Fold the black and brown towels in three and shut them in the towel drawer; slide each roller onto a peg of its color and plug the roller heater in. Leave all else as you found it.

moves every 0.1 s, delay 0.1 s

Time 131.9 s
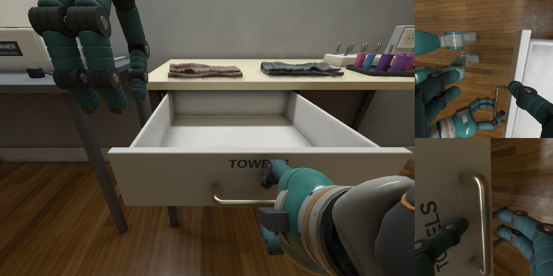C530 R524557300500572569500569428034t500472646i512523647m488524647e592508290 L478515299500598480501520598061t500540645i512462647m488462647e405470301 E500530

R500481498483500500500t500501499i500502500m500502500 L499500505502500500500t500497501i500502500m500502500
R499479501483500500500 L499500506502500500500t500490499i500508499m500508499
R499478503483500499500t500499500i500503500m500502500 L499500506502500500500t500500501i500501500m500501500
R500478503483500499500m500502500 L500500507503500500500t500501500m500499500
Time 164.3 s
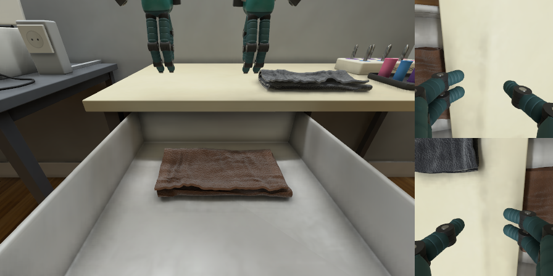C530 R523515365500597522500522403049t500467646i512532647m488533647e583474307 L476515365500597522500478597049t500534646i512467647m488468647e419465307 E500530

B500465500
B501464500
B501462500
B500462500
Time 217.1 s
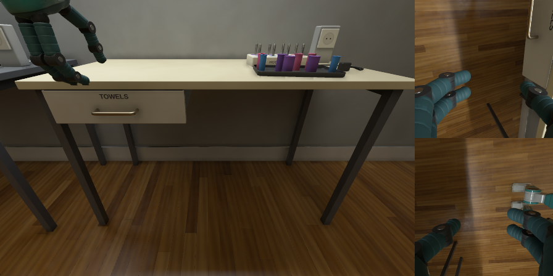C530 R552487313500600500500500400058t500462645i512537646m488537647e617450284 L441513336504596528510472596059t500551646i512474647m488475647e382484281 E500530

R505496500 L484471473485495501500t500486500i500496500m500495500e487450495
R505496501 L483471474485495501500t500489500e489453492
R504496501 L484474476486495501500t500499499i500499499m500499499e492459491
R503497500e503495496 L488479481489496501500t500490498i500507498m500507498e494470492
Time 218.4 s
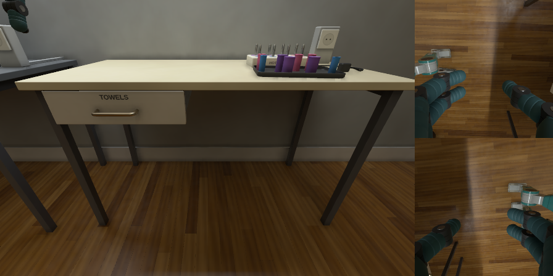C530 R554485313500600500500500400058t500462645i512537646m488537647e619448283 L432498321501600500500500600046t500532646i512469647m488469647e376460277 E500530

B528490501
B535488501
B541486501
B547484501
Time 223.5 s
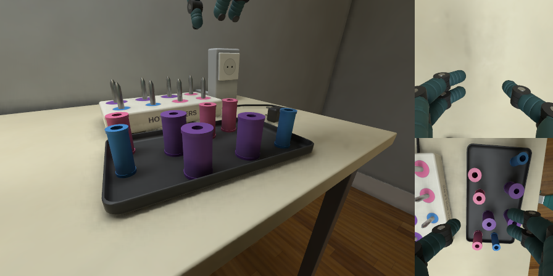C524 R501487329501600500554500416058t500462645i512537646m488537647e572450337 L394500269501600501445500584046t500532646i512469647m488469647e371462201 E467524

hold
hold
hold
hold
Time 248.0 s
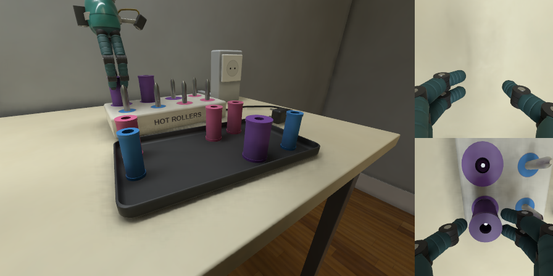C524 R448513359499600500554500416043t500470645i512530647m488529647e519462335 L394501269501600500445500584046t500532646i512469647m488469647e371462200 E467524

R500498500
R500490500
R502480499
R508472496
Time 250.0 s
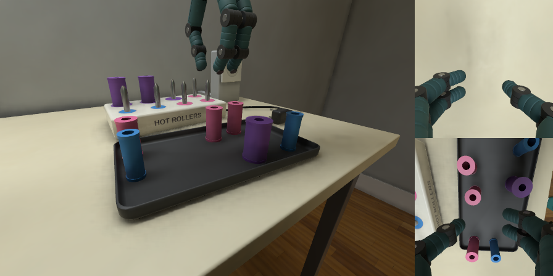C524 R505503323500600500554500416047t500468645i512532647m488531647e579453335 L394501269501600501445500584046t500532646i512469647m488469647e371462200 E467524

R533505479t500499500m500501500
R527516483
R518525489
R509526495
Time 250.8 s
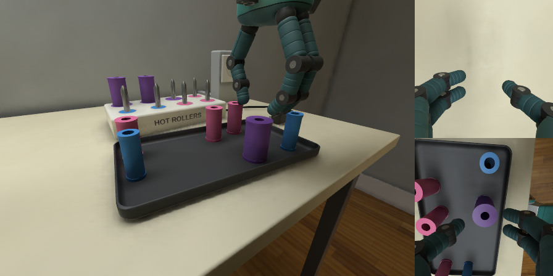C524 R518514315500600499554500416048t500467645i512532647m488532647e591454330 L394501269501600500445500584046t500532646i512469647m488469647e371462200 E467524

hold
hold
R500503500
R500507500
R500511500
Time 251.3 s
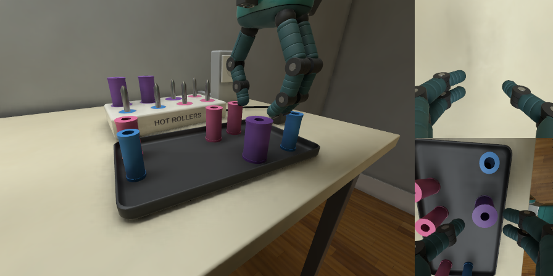C524 R518516315500600499554499416048t500467645i512532647m488532647e591454330 L394501269501600501445500584046t500532646i512469647m488469647e371462200 E467524

R500513500
R500514500
R500513500e498503501
R500510500501500500500e498501501
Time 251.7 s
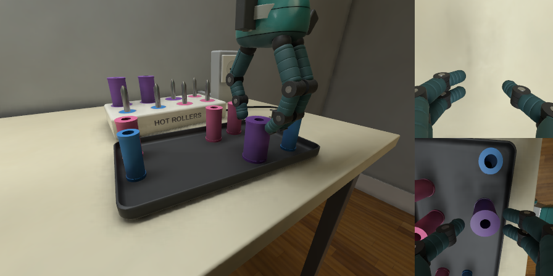C524 R518521315500600499554499416048t500467645i512532647m488532647e590456330 L394501269501600500445500584046t500532646i512469647m488469647e371462200 E467524

R500507500
hold
hold
hold
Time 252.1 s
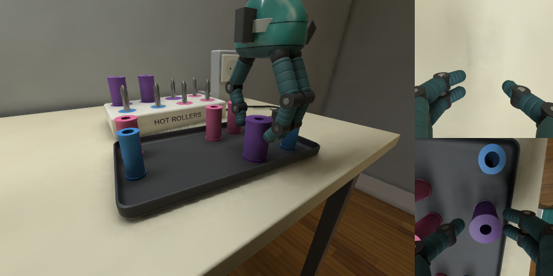C524 R518523315500600500554500416048t500467645i512532647m488532647e590456331 L394501269501600501445500584046t500532646i512469647m488469647e371462200 E467524

Rt500505500i500495500m500495500
hold
Rt500505500i500495500m500495500
Rt500505500i500495500m500495500
Rt500505500i500495500m500495500
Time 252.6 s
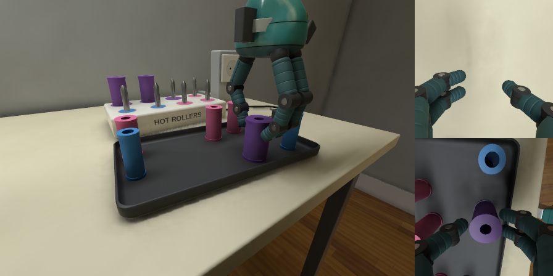C524 R518523315500600500554500416037t500473645i512526647m488526647e590456331 L394501269501600500445500584046t500532646i512469647m488469647e371462200 E467524

Rt500505500i500495500m500495500
Rt500502500i500495500m500495500
Ri500499499m500498499
Rt500506499i500497499m500496499
Rt500509497i500495498m500495498
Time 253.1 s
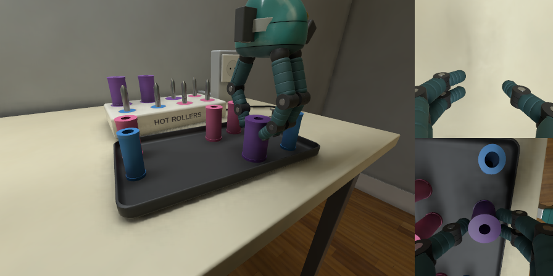C524 R518523315500600500554500416032t500474646i512523647m488524647e590456331 L394501269501600500445500584046t500532646i512469647m488469647e371462200 E467524

hold
Ri500494498m500493498
hold
hold
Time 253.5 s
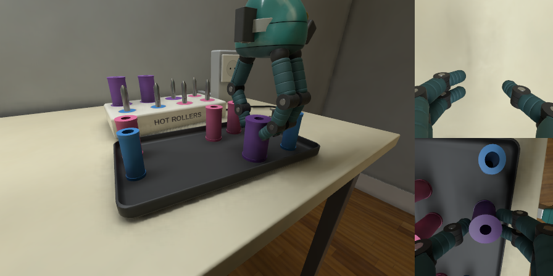C524 R518523315500600500554500416030t500476645i512523646m488524647e590456331 L394501269501600500445500584046t500532646i512469647m488469647e371462200 E467524

R500492500t500508498i500494499
R500483500
R500473500
R499466500
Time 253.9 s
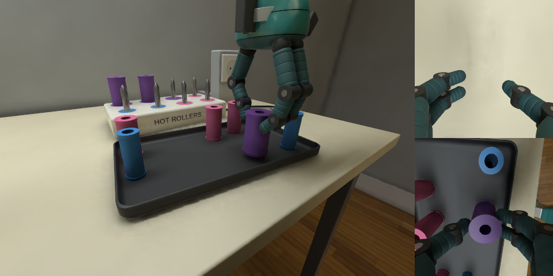C524 R518518315500600500554500416030t500476645i512523647m488524647e591454330 L394501269501600500445500584046t500532646i512469647m488469647e371462200 E467524

R499462502500501500500
R497464505
R490473514
R484482524
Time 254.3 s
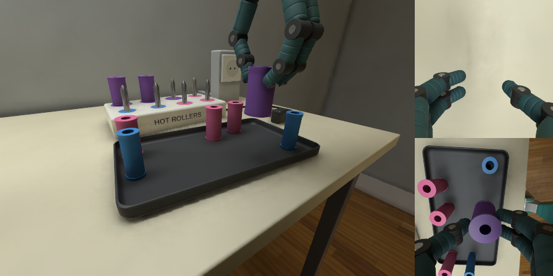C524 R516503317500600501554500416030t500476645i512523647m488524647e589450330 L394501269501600501445500584046t500532646i512469647m488469647e371462200 E467524

R481489529e481502510
R480491530e479502510
R479491531e479503510
R479491531e479502509
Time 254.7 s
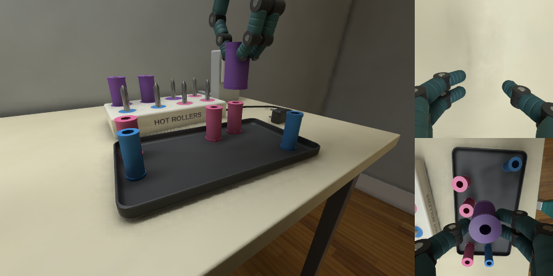C524 R508497329500600500554500416030t500476645i512523647m488524647e581451334 L394501269501600500445500584046t500532646i512469647m488469647e371462200 E467524

R480491530
R480491531
R480495531
R479497531
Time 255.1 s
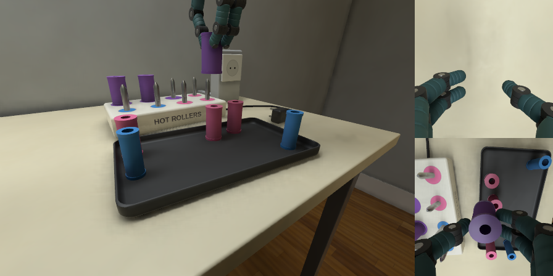C524 R499493343500600500554500416030t500476645i512523647m488524647e570452338 L394501269501600500445500584046t500532646i512469647m488469647e371462200 E467524

R479499531
R479500531
R479500531
R479500531e471499503
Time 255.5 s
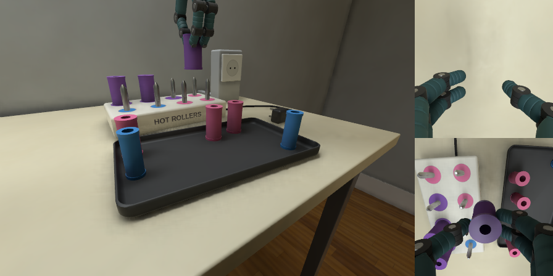C524 R490493356500600500554499416030t500476645i512523647m488524647e559454340 L394501269501600500445500584046t500532646i512469647m488469647e371462200 E467524

R479500531e472497501
R479500531
R480502531
R481504529
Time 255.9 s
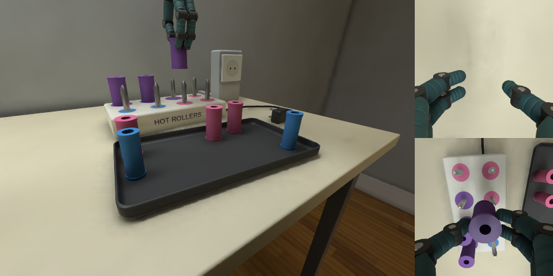C524 R481493370500600500554499416030t500476645i512523647m488524647e545454341 L394501269501600500445500584046t500532646i512469647m488469647e371462200 E467524

R487510519
R494514508
R499510502
hold
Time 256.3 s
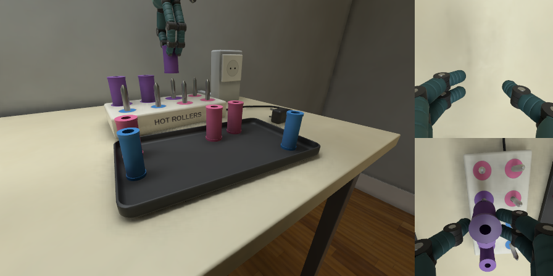C524 R476498377500600500554500416030t500476645i512523647m488524647e539456340 L394501269501600500445500584046t500532646i512469647m488469647e371462200 E467524

hold
hold
R501501500
R501503499
R500504499500499500500
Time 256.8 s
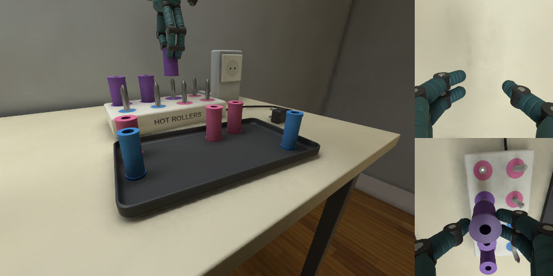C524 R476498377500600500554500416030t500476645i512523647m488524647e540456340 L394501269501600501445500584046t500532646i512469647m488469647e371462200 E467524

R500505499
R500505499
R500505500
R500505500
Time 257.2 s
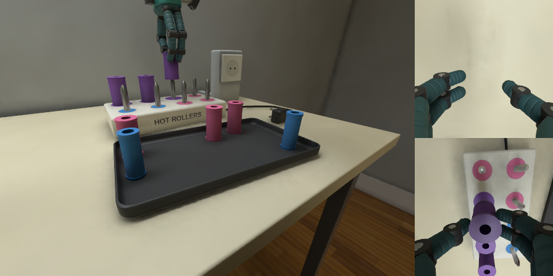C524 R476500377500600500554500416030t500476645i512523647m488524647e540457341 L394501269501600500445500584046t500532646i512469647m488469647e371462200 E467524

R500505500499500500500
R500505500
R500506500
R500506500
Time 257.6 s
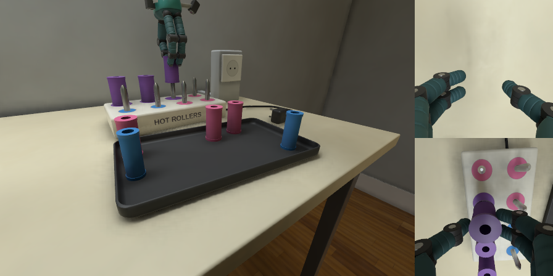C524 R476503377500600499554499416030t500476645i512523647m488524647e540459341 L394501269501600500445500584046t500532646i512469647m488469647e371462200 E467524

R500505500
R500505500
R500505500
R500505500
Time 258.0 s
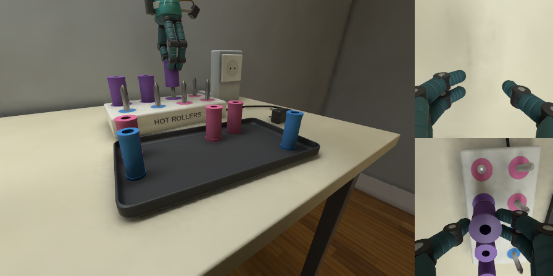C524 R476505377500600499554500416030t500476645i512523647m488524647e541460341 L394501269501600500445500584046t500532646i512469647m488469647e371462200 E467524

R500505500
R500506500
R500506500
R500505500
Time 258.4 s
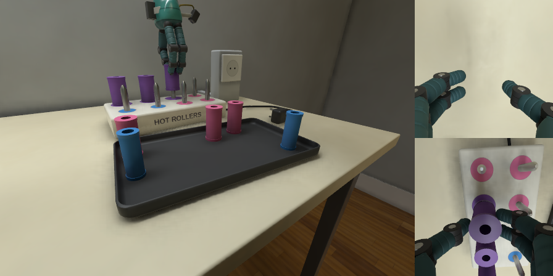C524 R476508377500600499554499416030t500476645i512523647m488524647e541461341 L394501269501600500445500584046t500532646i512469647m488469647e371462200 E467524

R500505500
R500505500
R500505500
R500506499
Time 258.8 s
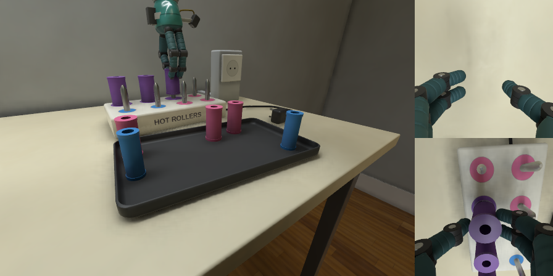C524 R476510377500600499554500416030t500476645i512523647m488524647e541462341 L394501269501600500445500584046t500532646i512469647m488469647e371462200 E467524

R500506499
R500505500
R500505500
R500504500
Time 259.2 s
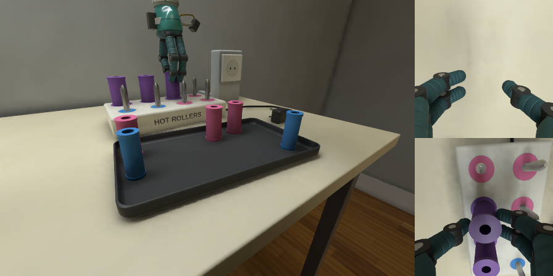C524 R476512377500600499554499416030t500476645i512523647m488523647e541463341 L394501269501600500445500584046t500532646i512469647m488469647e371462200 E467524

R500503500
hold
R500500500
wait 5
Rt500506499i500495499m500495499
Rt500502500i500498500m500498500
Rt500499500i500501500m500501500
Rt500498500i500502500m500502500
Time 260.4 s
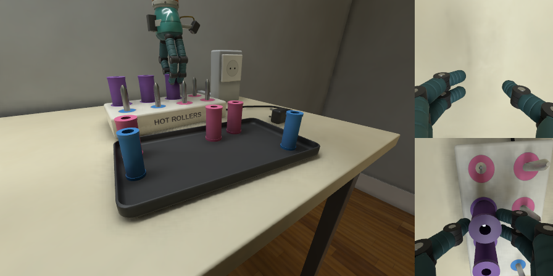C524 R476513377500600499554500416033t500474646i512524647m488525647e541463341 L394501269501600501445500584046t500532646i512469647m488469647e371462200 E467524

Rt500497500i500504500m500503500
Rt500496500i500505500m500504500
Rt500496500i500505500m500504500
hold
Rm500502500
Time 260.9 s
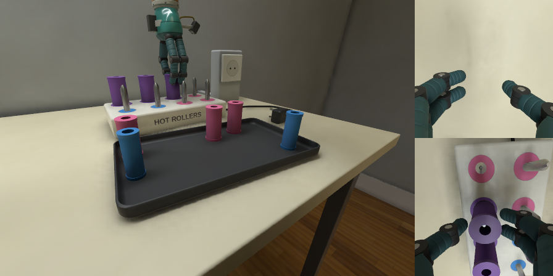C524 R476513377500600499554500416043t500470646i512529647m488529647e541464341 L394501269501600500445500584046t500532646i512469647m488469647e371462200 E467524

hold
R500498500
R500491500
R501483500
R505475496
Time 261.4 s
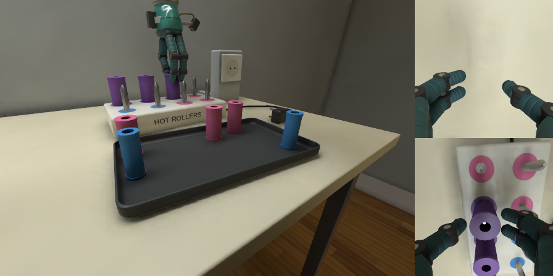C524 R476509377500600500554500416043t500469646i512530647m488530647e541462341 L394501269501600500445500584046t500532646i512469647m488469647e371462200 E467524

R510472490500501500500
R518480482
R525494476500502500500
R529501473500502500500
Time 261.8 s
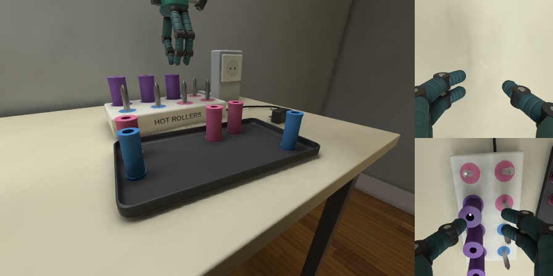C524 R484501369500600500553500415043t500469646i512530647m488530647e551459341 L394501269501600501445500584046t500532646i512469647m488469647e371462200 E467524

R529502472500502500500m500499500e539497497
R529502472499502500500i500499500e537495495
R529502472499502500500
R529502472499502500500
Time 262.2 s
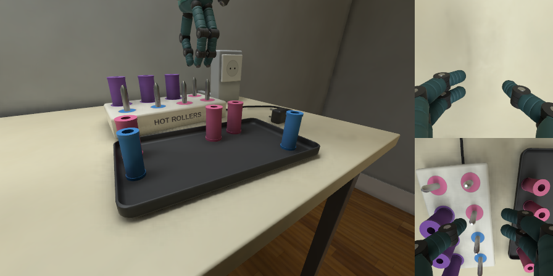C524 R496502357499600501550501414043t500469646i512529647m488529647e568457339 L394501269501600500445500584046t500532646i512469647m488469647e371462200 E467524

R529502472499502500500t500501500
R528503473499502500500
R527505474500502499500
R522515479500502499500
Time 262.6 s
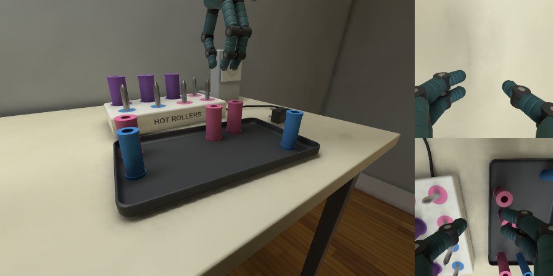C524 R509503345500600501548501412042t500470646i512529647m488529647e582455334 L394501269501600501445500584046t500532646i512469647m488469647e371462200 E467524

R514524486
R507526493
R502521498
R500512500
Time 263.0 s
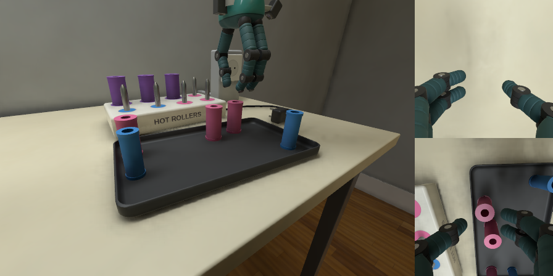C524 R513513341500600501547501411042t500470646i512529647m488529647e587457332 L394501269501600500445500584046t500532646i512469647m488469647e371462200 E467524

hold
hold
hold
R500504501
R500509501
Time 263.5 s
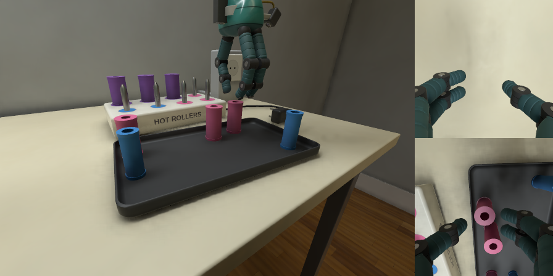C524 R513515341500600500547500412042t500470646i512529647m488529647e587458333 L394501269501600501445500584046t500532646i512469647m488469647e371462200 E467524

R500514500e502502500
R501517500499500500500e501502500
R501515500
R500512501
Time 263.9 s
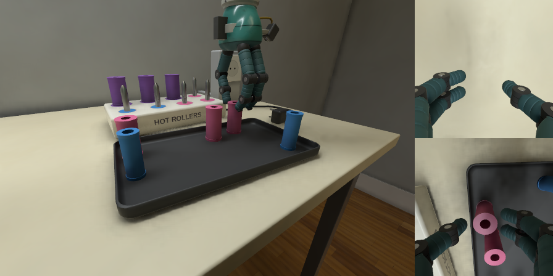C524 R513521341500600499547499412042t500470646i512529647m488529647e587460333 L394501269501600500445500584046t500532646i512469647m488469647e371462200 E467524

hold
R500501500
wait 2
Rt500506500i500495500m500495500
hold
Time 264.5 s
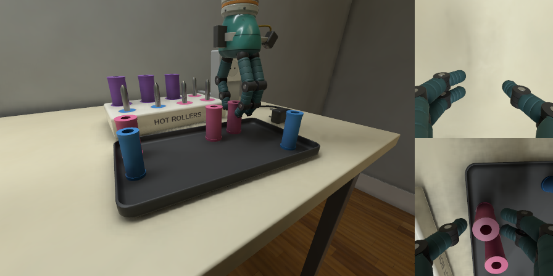C524 R513523342500600500547500412041t500470646i512529647m488529647e587460333 L394501269501600500445500584046t500532646i512469647m488469647e371462200 E467524

Rt500506500i500494500m500495500
Rt500506500i500494500m500495500
Rt500506500i500494500m500495500
Rt500506500i500494500m500495500
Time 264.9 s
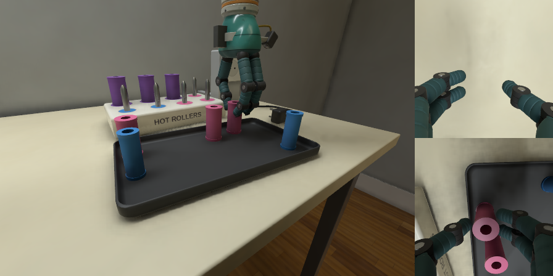C524 R513523342500600500547500412027t500478646i512522647m488523647e587460333 L394501269501600500445500584046t500532646i512469647m488469647e371462200 E467524

Rt500501500i500499500m500499500
Rt500504498i500497499m500497499
Rt500508497i500495498m500494498
Rt500509497i500494498
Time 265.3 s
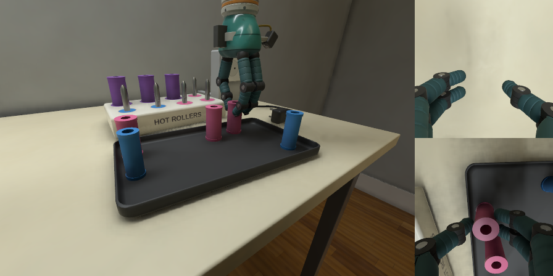C524 R513523342500600500547500412024t500480646i512520647m488521647e587460333 L394501269501600500445500584046t500532646i512469647m488469647e371462200 E467524

Rt500509497i500493498m500493498
hold
hold
R500492500
R500482500
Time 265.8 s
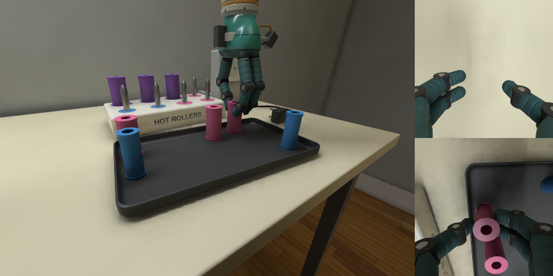C524 R513522342500600500547499412023t500480646i512520647m488521647e587460333 L394501269501600500445500584046t500532646i512469647m488469647e371462200 E467524

R500471500
R500465501
R499462502
R497462505
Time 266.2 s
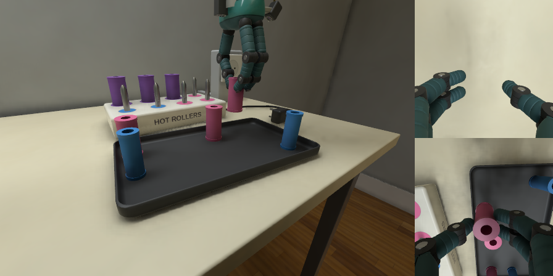C524 R513507342500600500547500412023t500480646i512520647m488521647e587455332 L394501269501600500445500584046t500532646i512469647m488469647e371462200 E467524

R493466513500500500500
R489472521
R486479527e479496508
R484486531
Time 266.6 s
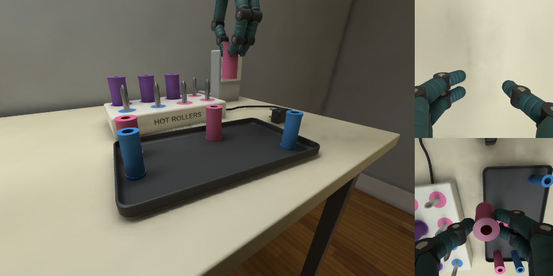C524 R509495350500600499547499412023t500480646i512520647m488521647e580453335 L394501269501600500445500584046t500532646i512469647m488469647e371462200 E467524

R483493534
R482499535
R482501535
R482500534
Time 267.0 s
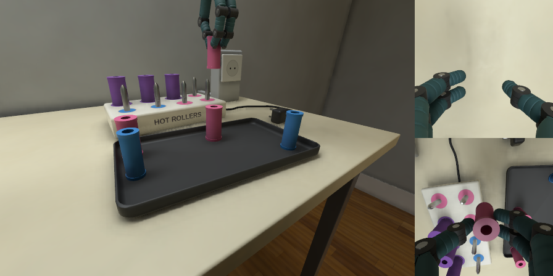C524 R501493365500600499547499412023t500480646i512520647m488521647e568455339 L394501269501600500445500584046t500532646i512469647m488469647e371462200 E467524

R482500534
R482500535
R482502535
R483504532
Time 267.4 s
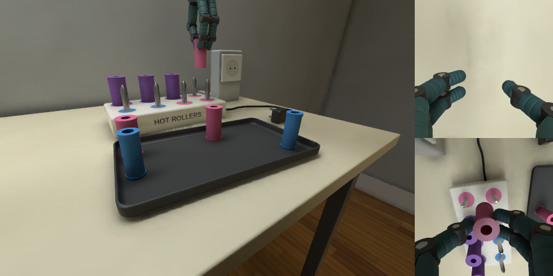C524 R493493380500600499547499412023t500480646i512520647m488521647e553456341 L394501269501600500445500584046t500532646i512469647m488469647e371462200 E467524

R489510521
R495514509e496502499
R499510503
R500503501
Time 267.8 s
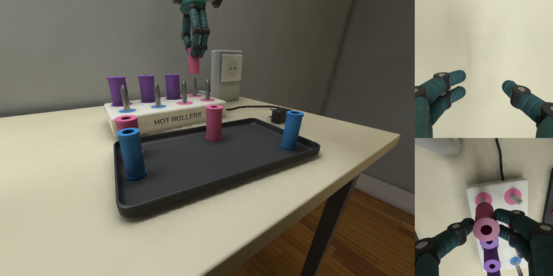C524 R490498386500600499547500412023t500480646i512520647m488521647e547457341 L394501269501600501445500584046t500532646i512469647m488469647e371462200 E467524

hold
R500500500
hold
R500500500
R500502500
R500504500501500500500
